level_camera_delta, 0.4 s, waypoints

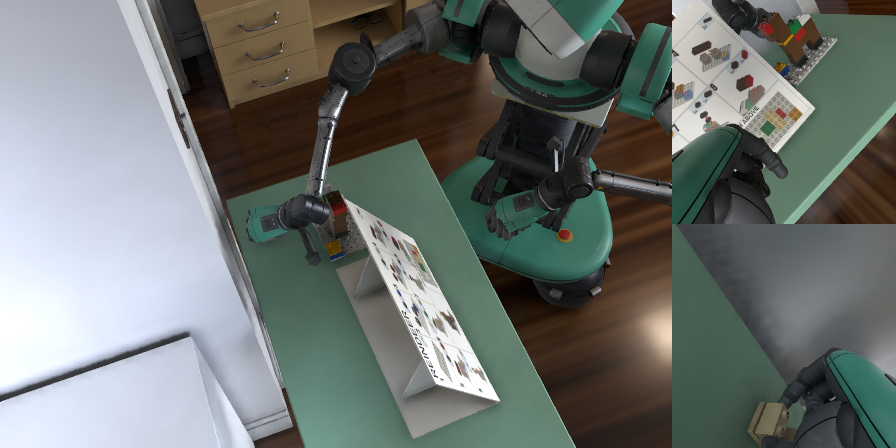R -288 1517 944, -13 86 49, -97 -1 -24, 14, tips 16 26 124, 16 66 125, 7 45 63, -10 43 56, -22 42 51. L 246 1423 871, -3 100 2, 100 3 6, 30, tips 15 -16 124, 15 -77 125, 7 -44 74, -10 -40 66, -22 -39 59. Base. Camera 1546, -7 84 53, 100 8 0

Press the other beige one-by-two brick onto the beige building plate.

R499508501499501499486t502521494i503479493m500500500r500499500l500500500 L499501499502500500499t500500500i500499500m500500500r500500499l500500500 B501500500
